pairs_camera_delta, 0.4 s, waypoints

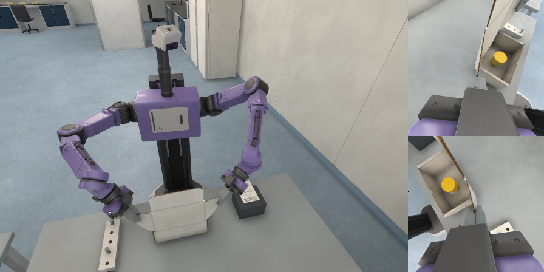R -243 294 765, 50 74 46, -14 59 -80, 6. L 60 259 842, -61 79 0, -60 -47 64, 2. Base. Camera 867, 0 -80 -60

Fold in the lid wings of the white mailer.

R: position x=+10 y=-15 z=+21 rotation rx=-0.1 ry=+21.4 rz=+15.5 grip=-4 | L: position x=-27 y=-11 z=+18 rotation rx=-0.7 ry=-21.5 rz=-15.8 grip=-2 | base forward=+0 left=+0 turn_left=+0.0
